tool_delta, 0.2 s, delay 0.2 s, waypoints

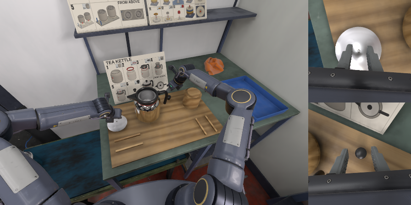R 105 617 676, -32 90 30, 69 0 73, 45. L -229 638 460, -1 91 42, 100 0 2, 28. Base. Head -10 48. Camera 721, 0 74 67, 100 0 0

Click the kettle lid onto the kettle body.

R500499501 L490500521500500499500 B500500500 E500500
